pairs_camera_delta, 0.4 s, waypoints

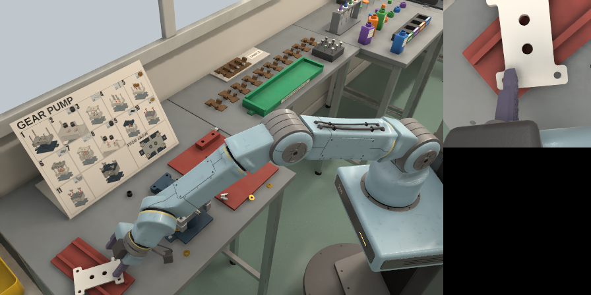R -250 295 929, -57 74 36, -40 -63 67, 72. Base. Camera 884, 0 -73 -68

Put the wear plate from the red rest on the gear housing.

position x=+1 y=+0 z=-21 rotation rx=+0.2 ry=+0.0 rz=-0.7 grip=-11 | base forward=+0 left=+0 turn_left=+0.0
